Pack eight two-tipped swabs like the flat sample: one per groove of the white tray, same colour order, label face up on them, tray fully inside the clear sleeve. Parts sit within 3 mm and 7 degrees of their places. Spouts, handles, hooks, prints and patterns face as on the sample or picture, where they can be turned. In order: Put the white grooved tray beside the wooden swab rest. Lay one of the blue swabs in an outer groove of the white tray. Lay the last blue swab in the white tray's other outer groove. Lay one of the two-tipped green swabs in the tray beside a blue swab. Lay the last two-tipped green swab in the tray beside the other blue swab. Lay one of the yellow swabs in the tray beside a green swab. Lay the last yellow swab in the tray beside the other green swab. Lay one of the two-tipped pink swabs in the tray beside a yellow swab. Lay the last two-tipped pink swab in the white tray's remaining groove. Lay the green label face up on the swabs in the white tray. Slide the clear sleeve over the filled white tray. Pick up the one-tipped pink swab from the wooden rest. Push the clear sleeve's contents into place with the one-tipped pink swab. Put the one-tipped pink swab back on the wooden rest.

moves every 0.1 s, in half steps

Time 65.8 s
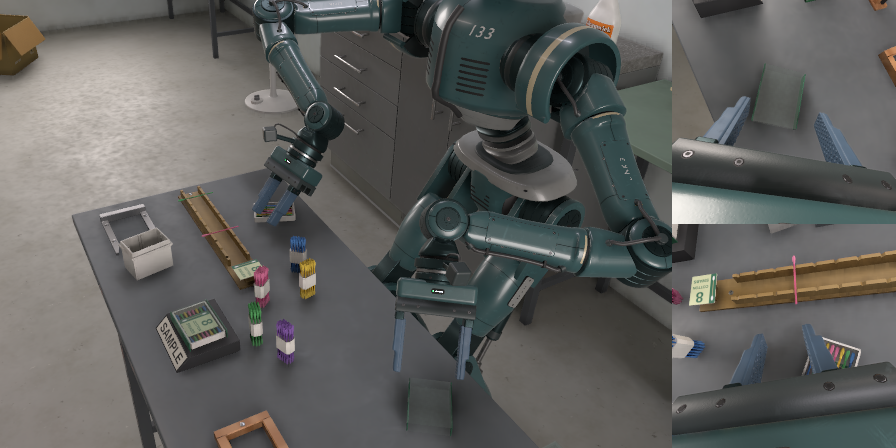C534 R469674514448575459439501579044e470604600 L539673412492577436401500513078e617639444

R495496465498464501500
R495496465499464498500
R496498466499462498500
R496500466498462501500e497482499
R497500468498464501500
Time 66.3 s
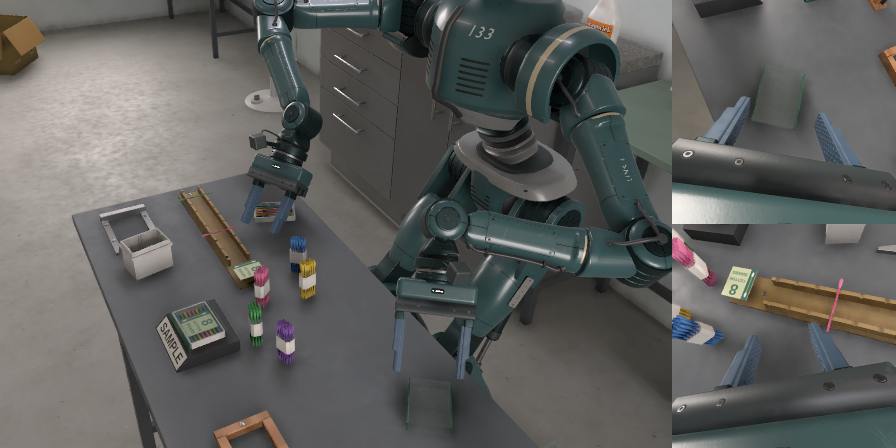C534 R468673504467574442414501551058e470601602 L538673412492577436401500513078e617639444

R497498468500464500500
R497498468500464500500
R497498468497464499500
R498498470497464499500e509456467
R497498475500470500500e511454463
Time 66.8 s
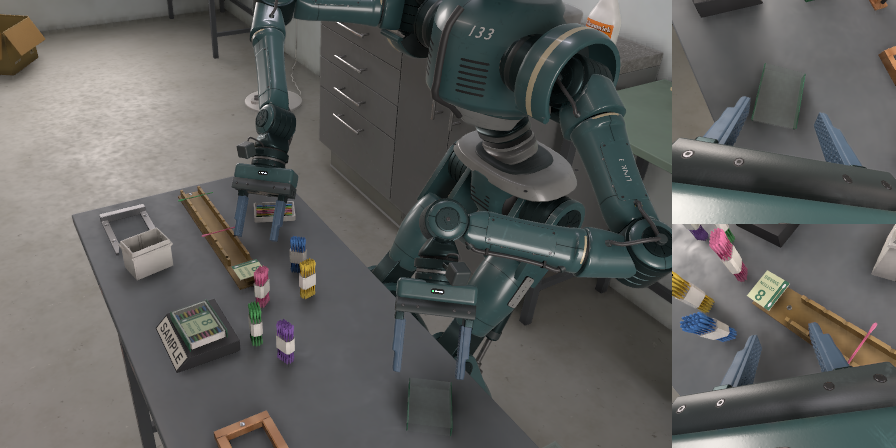C534 R467673495488574433402501520058e471594597 L538673413492577436401500513078e617639444

R498498480500476500500e510468466
R501500484500478500500e509478472
R497498482498480501500e505496479
R497496478498476501500e493542507
R498496477498472501500e487578524
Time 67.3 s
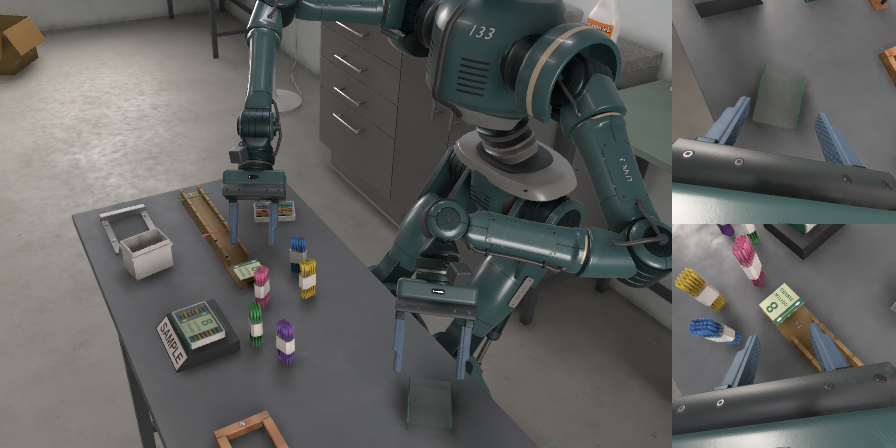C534 R467672490501573432400501499058e472592591 L539673412492577436401500513078e617639444

R498500477498468501500
R498498472498464501500
R498496472498462501500
R499498471498462501500
R498498472498464501500
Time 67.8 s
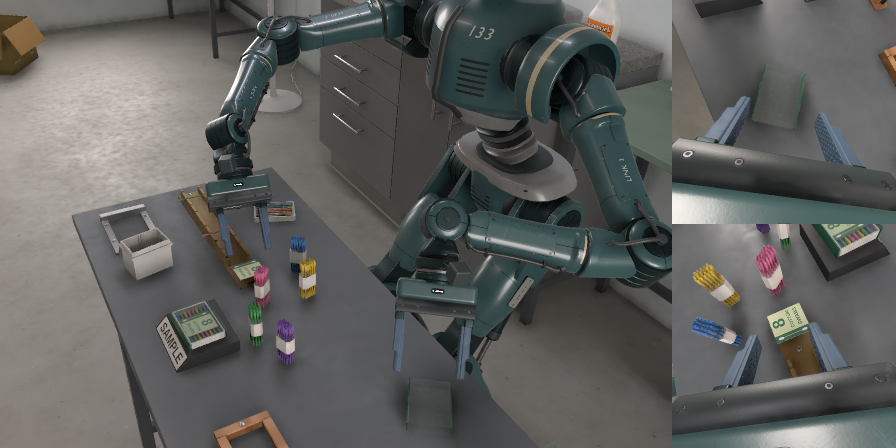C534 R466672483523573435406501467058e473612589 L539673412492577436401500513078e617639444

R499498474498468501500
R498498480498474501500
R498498487498482501500
R498500494498492501500
hold
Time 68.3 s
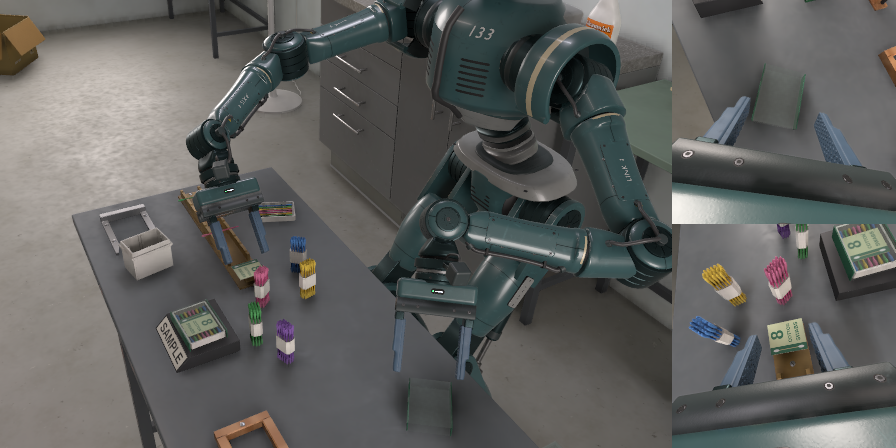C534 R466672479534572440413500451058e478616579 L539673412492577436401500513078e617639444

R500500500
hold
hold
R499508498
R501518497
R501524497
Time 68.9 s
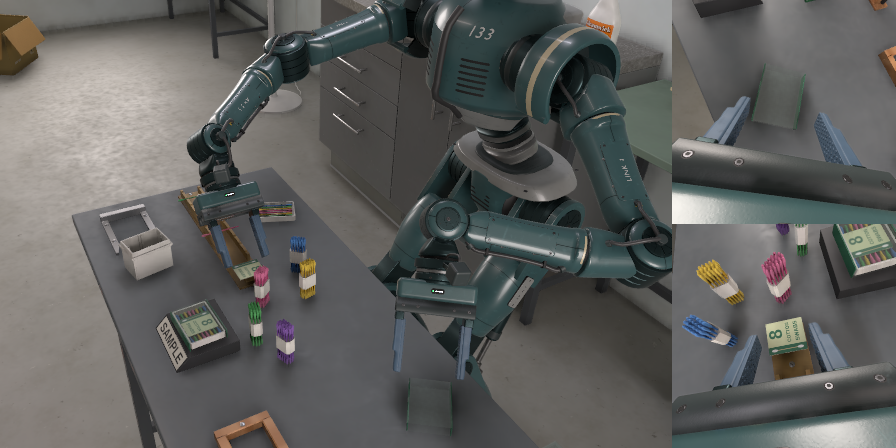C534 R466674479534572439413500451058e478617578 L539673412492577436401500513078e617639444

R499522498
R499516498
hold
hold
R500500500500500500489
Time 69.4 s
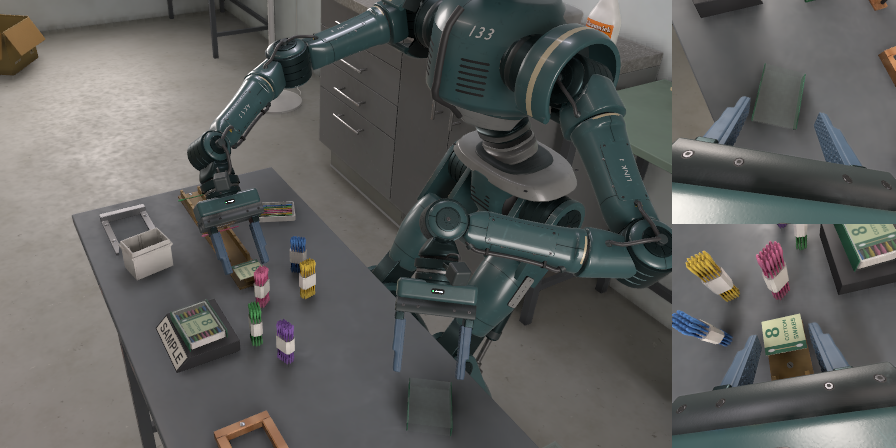C534 R466677478534572439413500451058e480619577 L539673412492577436401500513078e617639444

hold
hold
hold
hold
R501490502500502500500
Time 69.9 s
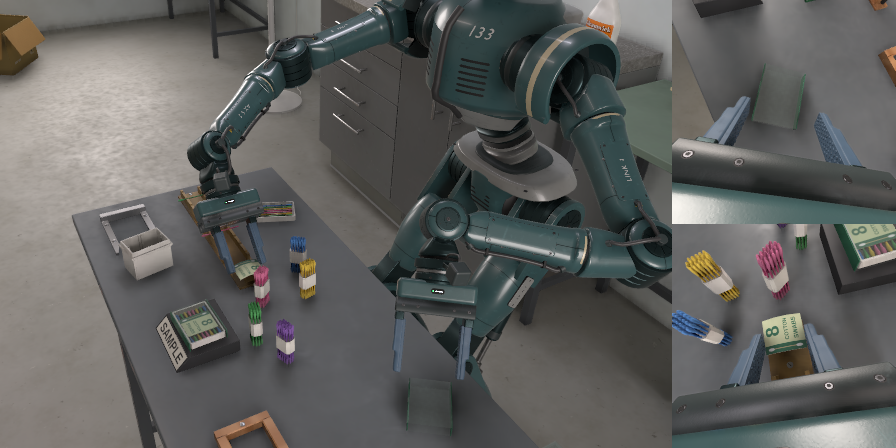C534 R466677478534572439413500451047e480619577 L539673412492577436401500513078e617639444

R501478504502504499500
R500474510504512499500
R501478519506524498500
R504484527507532495500
R506492533507534495500
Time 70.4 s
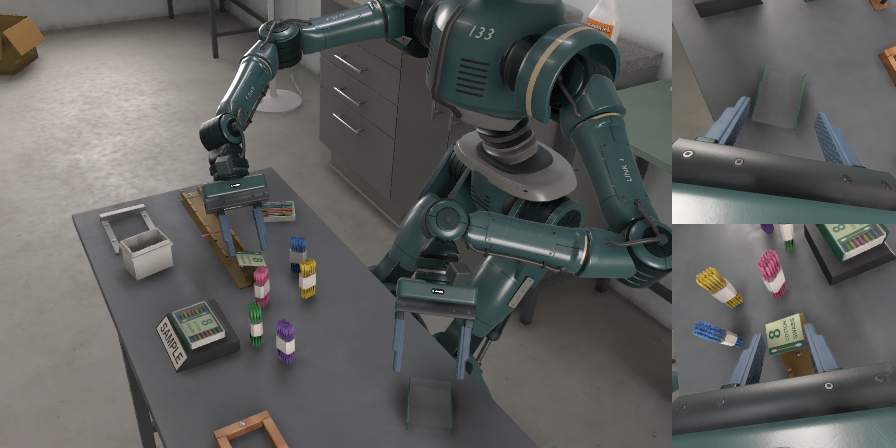C534 R466671483523574437405503469047e474613586 L538673412492577436401500513078e617639444

R506500533507536495500
R503502532508536494500
R503502532509536496500
R502500530509538496500e499426506
R504502531509538496500e507414495
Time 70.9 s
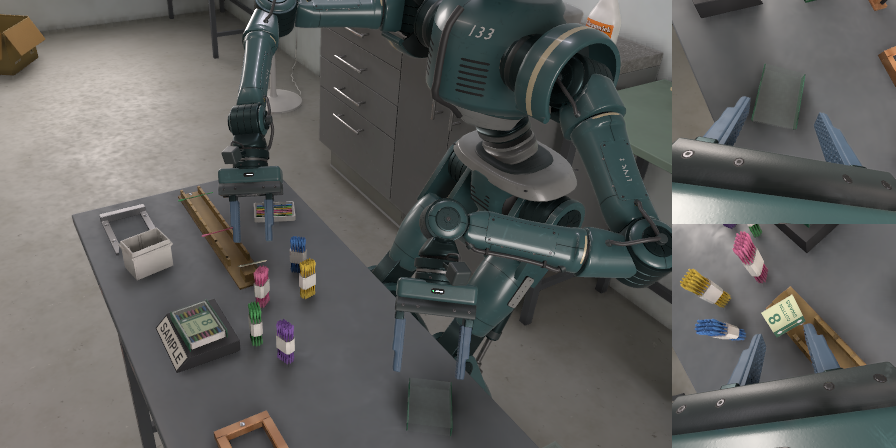C534 R467671490506578437400507499047e472598593 L538673412492577436401500513078e617639444

R503502532508538494500e511422488
R502502535508538494500e511440492
R502502535508536494500e507464503
R506502533509538496500e497496517
R504500534508538497500e493508522
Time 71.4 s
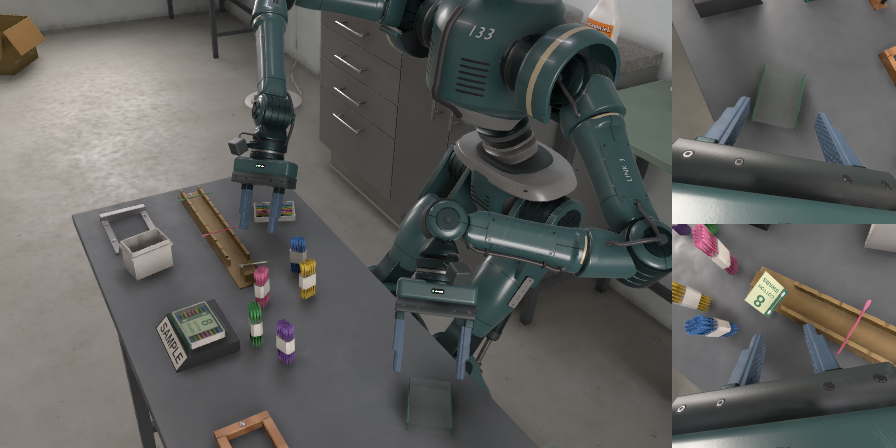C534 R468671499489582444406510533047e473585593 L539673412492577436401500513078e617639444

R504500534508538497500e495504518
R504500534507538495500e498500511
R504500534507538495500e499498506
R505502535509536496500e501492502
R507502534509536496500
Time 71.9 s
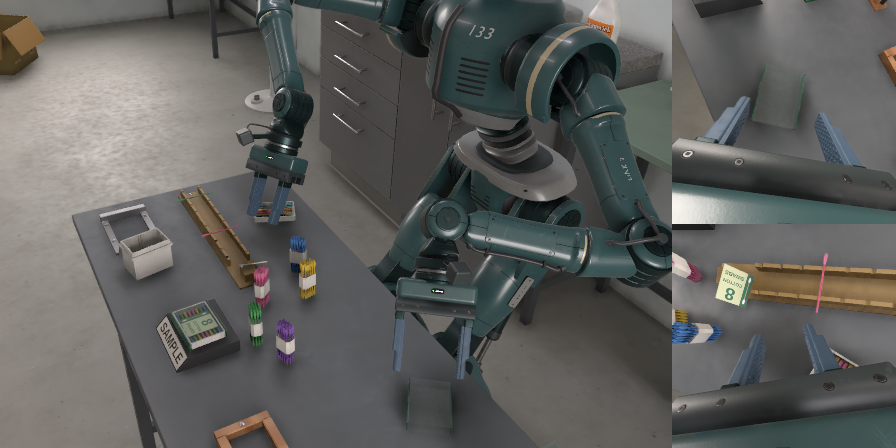C534 R469672510473587458426509566047e473585596 L539673412492577436401500513078e617639444

R507502534507536495500
R505500535507536495500
R506500537509536496500
R508502536509536496500
R508502536508536497500
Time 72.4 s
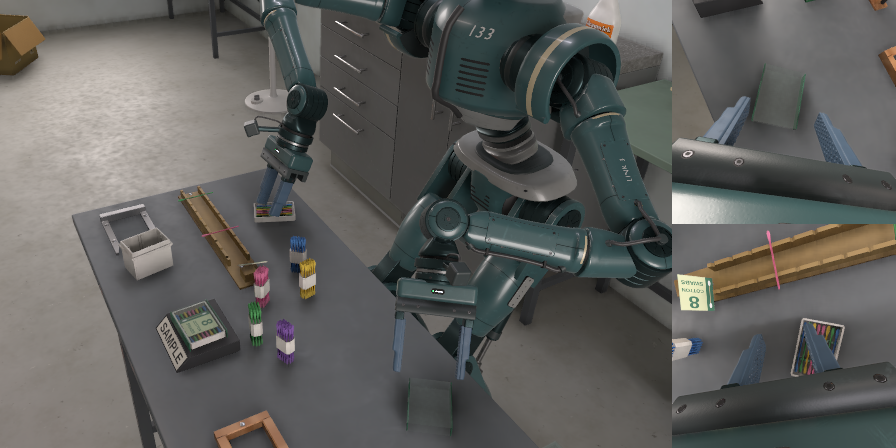C534 R471672519465590475453506588047e473584596 L539673412492577436401500513078e617639444

R508500536508536497500e503492493
R508500536509538496500e503492491
R507504534508536497500e503496491
R507508531507532495500e503498491
R507512524505524497500e502502492
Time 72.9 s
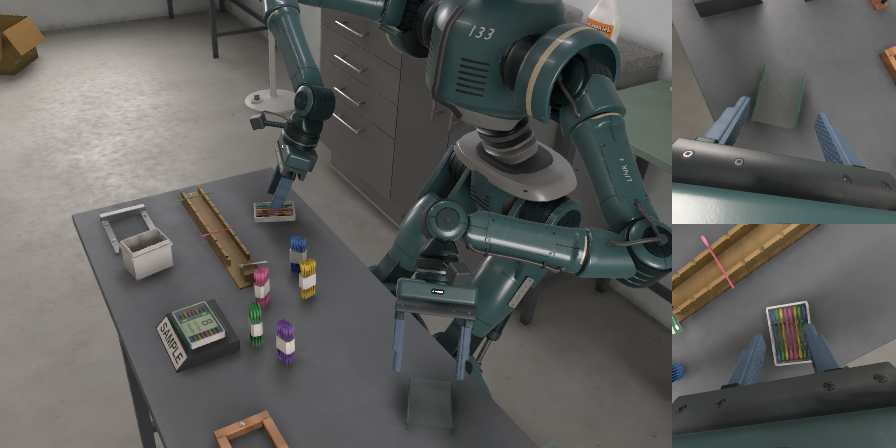C534 R473673528463593492481501598047e473583594 L539673412492577436401500513078e617639444

R505516514503514498500e498510497
R502516506502506499500
hold
hold
hold
R501496497500496500500
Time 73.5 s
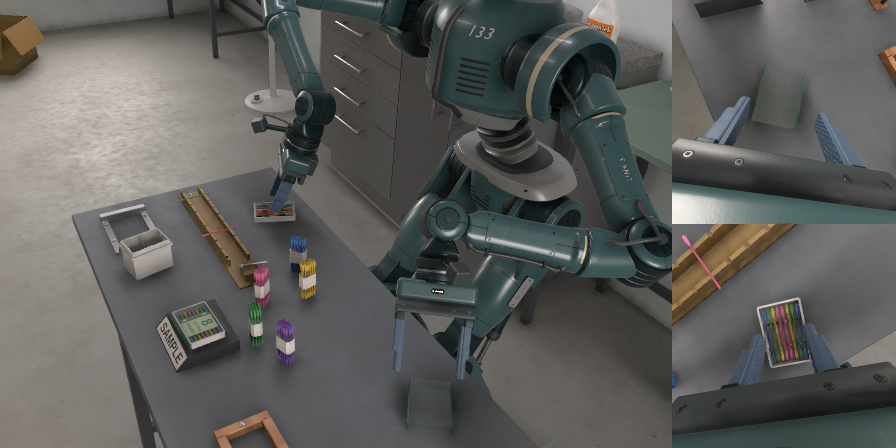C534 R474675530463593495488500599047e473585593 L539673412492577436401500513078e617639444

R499492491500492500500
R497492482503482501500
R495494475504474499511
R496496469503468498500
R495498465502466499500
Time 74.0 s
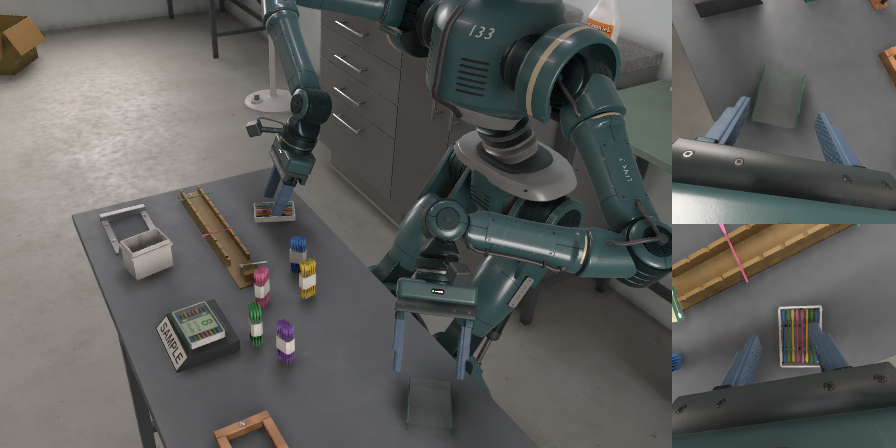C534 R473673524466593490466498594058e474584592 L539673412492577436401500513078e617639444

R495498465502464499500
R495498465504464499500
R496500466504466499500e504500485
R496500466502466499500e504500488
R495498465502464499500
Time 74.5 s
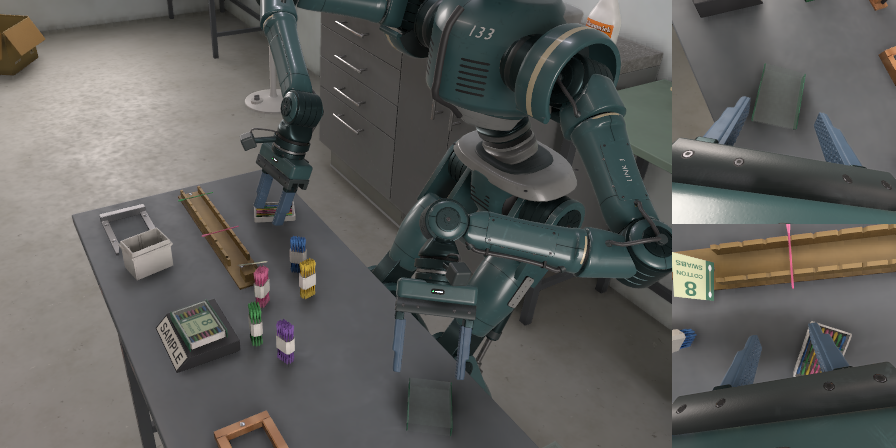C534 R471673514471594482438496578058e474585589 L539673412492577436401500513078e617639444

R495498465503464498500
R496500466503464498500
R496498466503464501500
R496498466503464501500
R498500465503464498500
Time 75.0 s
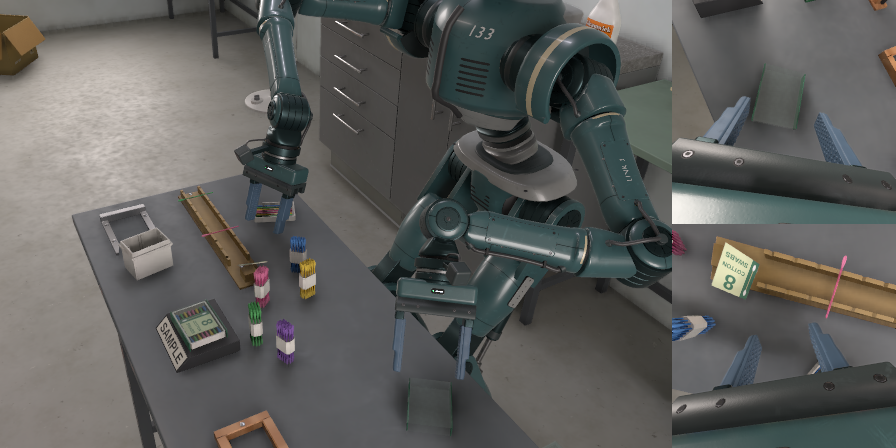C534 R470673505479595477415494553058e475587585 L539673412492577436401500513078e617639444

R496500466503466498500
R496498466503464501500
R496498466503464501500
R497500468503464498500
R497500468503464498500
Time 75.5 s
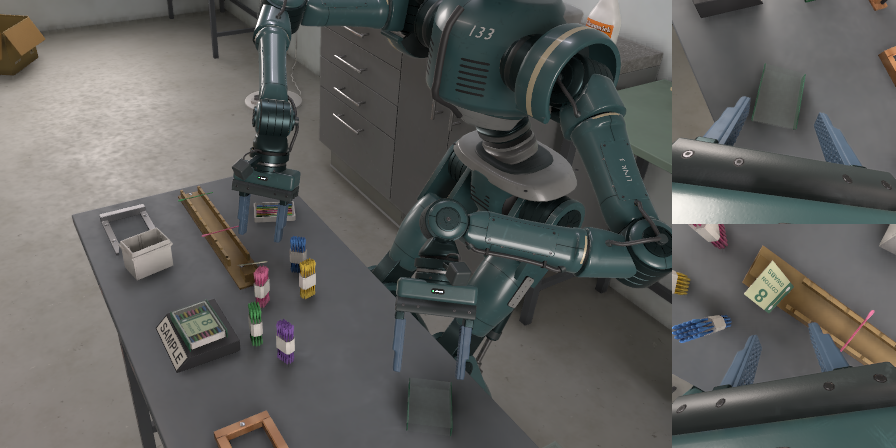C534 R469673496489596475403494522058e476593581 L539673412492577436401500513078e617639444

R496498466502464499500
R496498466503464501500
R497500468503466501500
R497498468503466498500
R496498469503464498500
